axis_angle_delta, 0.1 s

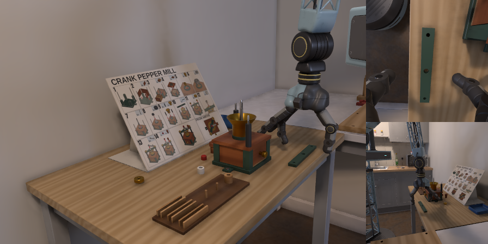R 594 120 870, 1 3 -100, 65 76 3, 102, tips 0 -69 176, 30 125 157, 0 57 178, -30 121 160. Base. Camera -302 478 1212, 96 0 -28, -2 -100 -6

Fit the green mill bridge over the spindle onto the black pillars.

position: 0.1 -0.1 -1.9; rotation: 0.42 -0.74 -0.53 0.7; gripper: 8.4; thumb: 0.0 0.9 0.0; index: 0.0 -0.1 0.0; middle: 0.0 -1.2 -0.2; ring: 0.0 0.4 -0.4
base: 0.0 0.0 0.0
